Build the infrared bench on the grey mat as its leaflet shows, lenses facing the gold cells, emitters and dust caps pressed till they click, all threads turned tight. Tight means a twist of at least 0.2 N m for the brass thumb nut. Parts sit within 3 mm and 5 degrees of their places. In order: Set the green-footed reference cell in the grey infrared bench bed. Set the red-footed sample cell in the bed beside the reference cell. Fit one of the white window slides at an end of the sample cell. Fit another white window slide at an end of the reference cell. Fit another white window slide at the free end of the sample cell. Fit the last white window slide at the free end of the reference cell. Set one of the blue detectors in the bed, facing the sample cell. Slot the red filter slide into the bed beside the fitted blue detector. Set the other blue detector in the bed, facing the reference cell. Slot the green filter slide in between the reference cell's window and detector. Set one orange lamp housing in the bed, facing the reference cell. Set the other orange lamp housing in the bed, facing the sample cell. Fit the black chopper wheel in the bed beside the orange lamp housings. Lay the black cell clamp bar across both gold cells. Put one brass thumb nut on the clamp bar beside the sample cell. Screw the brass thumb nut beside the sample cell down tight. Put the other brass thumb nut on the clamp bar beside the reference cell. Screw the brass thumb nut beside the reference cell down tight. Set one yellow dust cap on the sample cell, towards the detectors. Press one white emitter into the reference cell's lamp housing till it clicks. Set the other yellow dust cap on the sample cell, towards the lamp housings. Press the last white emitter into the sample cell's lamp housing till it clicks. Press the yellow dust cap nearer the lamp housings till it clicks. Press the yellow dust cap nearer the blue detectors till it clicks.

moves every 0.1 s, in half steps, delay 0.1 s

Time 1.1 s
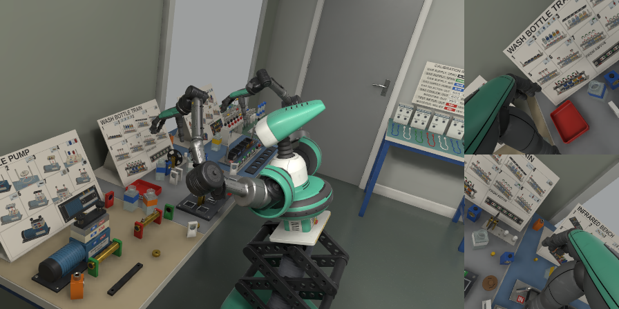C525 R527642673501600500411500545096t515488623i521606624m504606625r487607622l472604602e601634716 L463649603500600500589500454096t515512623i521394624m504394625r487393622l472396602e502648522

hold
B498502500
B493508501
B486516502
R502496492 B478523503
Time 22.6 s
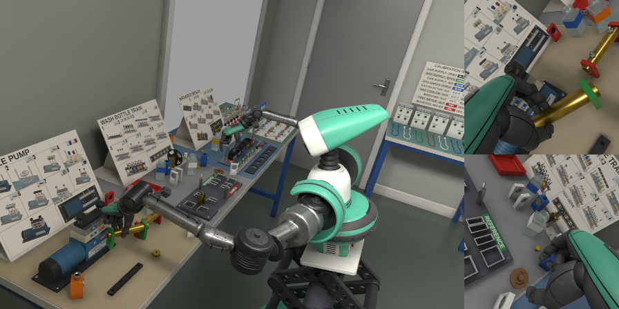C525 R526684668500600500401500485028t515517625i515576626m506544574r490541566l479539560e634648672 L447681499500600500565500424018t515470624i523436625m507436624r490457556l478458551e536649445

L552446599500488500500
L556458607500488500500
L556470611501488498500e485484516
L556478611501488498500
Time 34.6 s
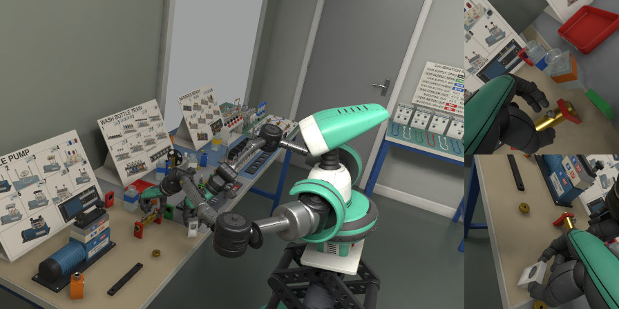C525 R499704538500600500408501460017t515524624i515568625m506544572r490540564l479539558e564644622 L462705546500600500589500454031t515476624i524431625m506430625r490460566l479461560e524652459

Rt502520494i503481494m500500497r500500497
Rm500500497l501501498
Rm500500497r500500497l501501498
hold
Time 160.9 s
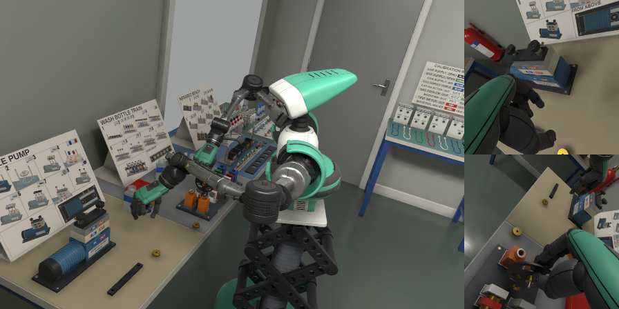C525 R505684588500600500459500409000t515539624i523551625m507553625r490543556l478542551e543612687 L459685516500600500593500537024t514480624i515426626m507456574r490460566l478461560e539625461

R498524506489514501500
R499528502494508500500e499510504
R500528500e494510498
R500526500e494512500
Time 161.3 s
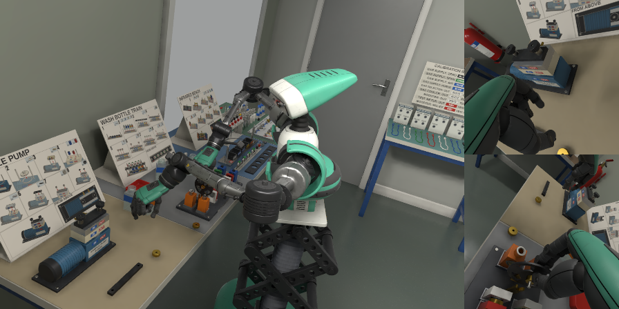C525 R504689589499600493451493413000t515539624i523551625m507553625r490543556l478542551e543615688 L459685516500600500593500537024t514480624i515426626m507456574r490460566l478461560e539624461

R500516500e494510498
Re498500499
hold
hold
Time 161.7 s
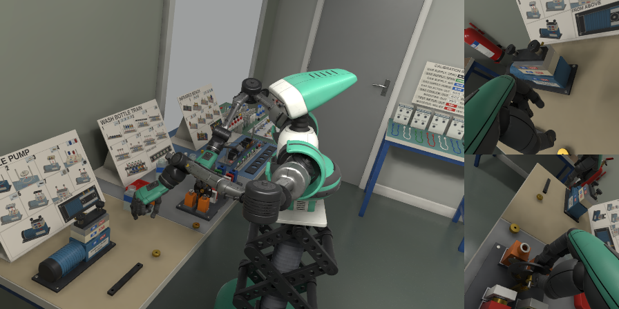C525 R504692589499600493451493413000t515539624i523551625m507553625r490543556l478542551e543616688 L459685516500600500593500537024t514480624i515426626m507456574r490460566l478461560e539624461

hold
R502504501
R502506501500498500500
R502508501
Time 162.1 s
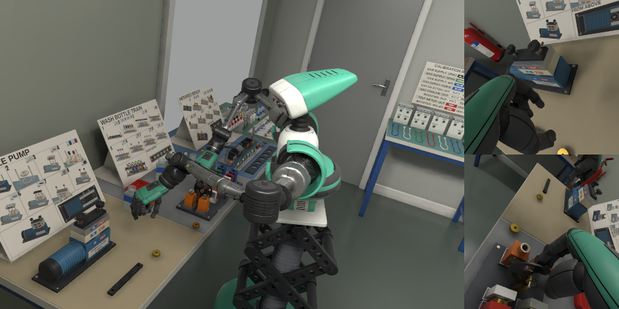C525 R504693589499600493452493413000t515539624i523551625m507553625r490543556l478542551e543616688 L459685516500600500593500537024t514480624i515426626m507456574r490460566l478461560e539624461

R500510500
R500512500
R500510500
R500510500
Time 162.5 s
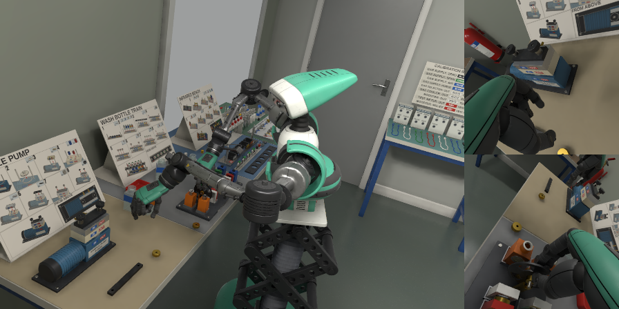C525 R504695589499600493452493412000t515539624i523552625m507553625r490543556l478542551e542617688 L459685516500600500593500537024t514480624i515426626m507456574r490460566l478461560e539624461

R500510500
R502512501
R502510501
R500510500
